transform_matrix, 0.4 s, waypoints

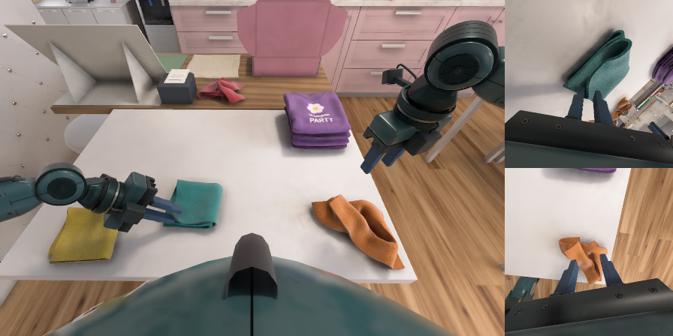R 398 -247 971, 9 0 -100, 34 -94 3, 41. L 360 181 841, 16 -63 -76, 49 -62 62, 18. Base. Head 0 49. Camera 107 0 1288, 66 0 -75, 0 -100 0
right matrix: 0.935 0.341 0.093 0.398 0.343 -0.939 -0.001 -0.247 0.087 0.033 -0.996 0.971; gripper: 0.041
left matrix: 0.857 0.490 0.157 0.360 0.468 -0.616 -0.633 0.181 -0.213 0.617 -0.758 0.841; gripper: 0.018
base: 0.000 0.000 0.000
head: -0.002 0.852

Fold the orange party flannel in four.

right matrix: 0.945 0.315 0.084 0.396 0.316 -0.949 -0.004 -0.241 0.079 0.030 -0.996 0.967
left matrix: 0.866 0.477 0.150 0.355 0.456 -0.631 -0.628 0.204 -0.205 0.612 -0.763 0.863
